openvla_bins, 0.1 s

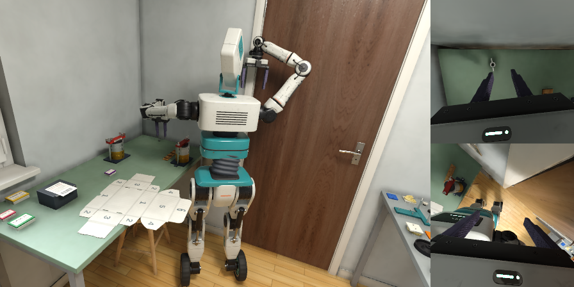R 236 -356 1519, -9 92 38, 98 2 19, 128. L -425 -72 1920, -5 88 48, 98 15 -16, 50. Base. Camera 1566, 9 -92 -38

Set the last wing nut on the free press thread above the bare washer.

128 128 128 128 128 128 255 123 130 135 128 128 128 100 128 128 128
